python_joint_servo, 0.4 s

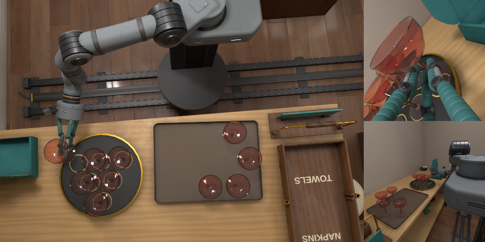R joints 55 24 85 85 89 80 -13, 488 -561 963, 92 -25 -31, -26 -96 0, 16. Torso joints 913. Base. Camera 617 -128 2253, -17 2 -99, 8 100 1
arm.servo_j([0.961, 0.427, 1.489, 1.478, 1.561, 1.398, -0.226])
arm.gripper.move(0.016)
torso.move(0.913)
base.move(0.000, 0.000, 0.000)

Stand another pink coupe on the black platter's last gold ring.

arm.servo_j([0.947, 0.368, 1.605, 1.396, 1.685, 1.388, -0.273])
arm.gripper.move(0.000)
torso.move(0.910)
